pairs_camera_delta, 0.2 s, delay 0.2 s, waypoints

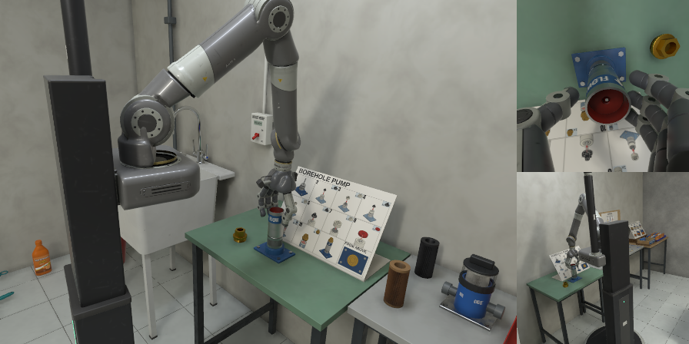R 67 151 1206, -8 93 36, -56 -34 76, 66, tips 0 -46 175, 30 43 178, 0 44 178, -30 43 178. Base. Camera 659, 4 -95 -30

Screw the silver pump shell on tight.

position x=+2 y=-1 z=+2 rotation rx=+1.8 ry=-46.1 rz=-14.6 grip=+1 thumb thumb_x=+0 thumb_y=+0 thumb_z=+0 index index_x=+0 index_y=+0 index_z=+0 middle middle_x=+0 middle_y=+0 middle_z=+0 ring ring_x=+0 ring_y=+0 ring_z=+0 | base forward=+0 left=+0 turn_left=+0.0
